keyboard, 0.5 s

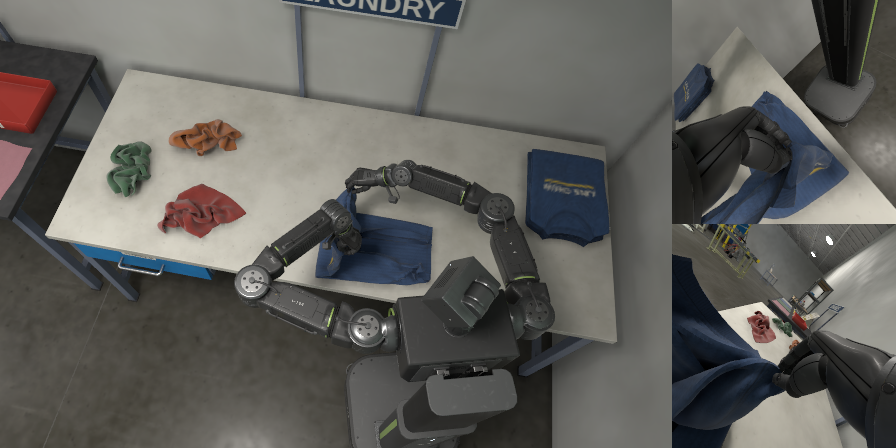R 87 1450 857, -34 94 6, -93 -35 15, 0, tips 14 36 103, 16 50 106, 3 49 106, -10 42 103, -23 43 92. L 51 1451 646, -34 94 6, -93 -35 16, 0, tips 15 -39 102, 18 -50 106, 4 -48 105, -10 -43 102, -24 -45 92. Base. Camera 2467, 2 89 45, 100 -2 0

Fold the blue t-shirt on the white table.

R> d27 f10 s1 i3 j14 x1 L> d25 f10 s5 i3 j14
